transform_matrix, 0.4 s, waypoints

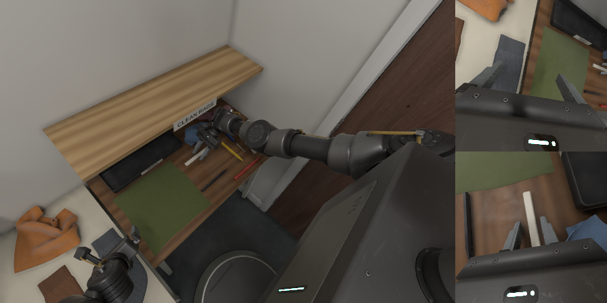R 620 -220 16, 2 64 -76, 100 -1 2, 37. L 494 232 119, 58 -21 -79, 0 -97 26, 110. Camera 224 172 868, 30 -49 -82, -73 -67 13
right matrix: -0.010 1.000 0.019 0.620 0.765 -0.005 0.644 -0.220 0.644 0.021 -0.765 0.016; gripper: 0.037
left matrix: 0.818 -0.002 0.576 0.494 0.146 -0.966 -0.211 0.232 0.557 0.257 -0.790 0.119; gripper: 0.110

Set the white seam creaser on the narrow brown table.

right matrix: -0.012 1.000 0.021 0.621 0.766 -0.005 0.643 -0.221 0.643 0.024 -0.766 0.017; gripper: 0.026
left matrix: 0.817 -0.003 0.576 0.494 0.146 -0.966 -0.211 0.232 0.558 0.257 -0.789 0.119
